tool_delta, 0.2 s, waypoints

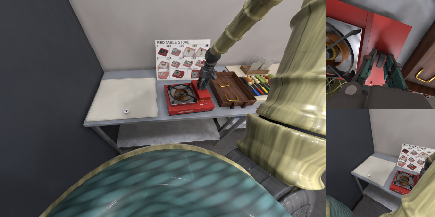R 288 544 628, 0 100 1, 99 0 14, 30. Head -17 53. Camera 655, 0 80 61, 100 0 0

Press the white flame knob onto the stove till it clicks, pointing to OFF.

R500498485500501500500
